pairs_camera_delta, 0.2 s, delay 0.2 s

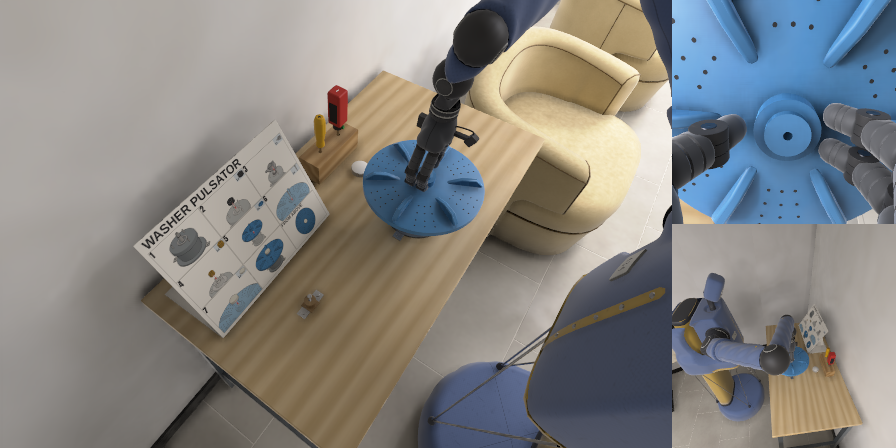R 220 -127 1019, -1 57 82, -58 66 -47, 58, tips 0 -41 177, 15 40 178, -15 40 178. Base. Camera 940, 0 -57 -82

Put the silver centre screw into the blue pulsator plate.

position x=-30 y=-6 z=-61 rotation rx=+0.3 ry=-3.9 rz=-5.2 grip=+1 thumb thumb_x=+0 thumb_y=+0 thumb_z=+0 index index_x=+0 index_y=+0 index_z=+0 middle middle_x=+0 middle_y=+0 middle_z=+0 | base forward=+0 left=+0 turn_left=+0.0
